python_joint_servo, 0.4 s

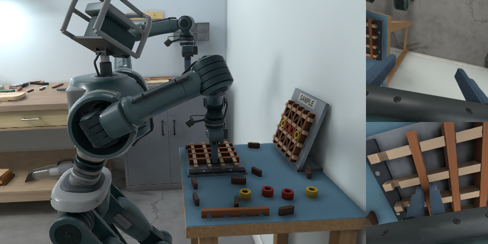R joints 115 8 -117 104 111 -63 85, 373 18 28, 0 1 -100, 0 100 1, 11. L joints 14 129 6 108 133 -98 18, 305 394 281, 0 0 -100, 0 100 0, 110. Torso joints 326. Base. Camera 235 -1035 491, 3 96 -29, 100 -4 -3
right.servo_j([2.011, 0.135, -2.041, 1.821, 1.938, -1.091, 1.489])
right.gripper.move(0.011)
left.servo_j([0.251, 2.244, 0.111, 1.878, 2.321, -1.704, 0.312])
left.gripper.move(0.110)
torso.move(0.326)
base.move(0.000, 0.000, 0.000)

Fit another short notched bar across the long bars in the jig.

right.servo_j([1.973, 0.122, -2.071, 1.813, 1.914, -1.073, 1.492])
right.gripper.move(0.000)
left.servo_j([0.237, 2.248, 0.118, 1.867, 2.324, -1.703, 0.308])
torso.move(0.325)
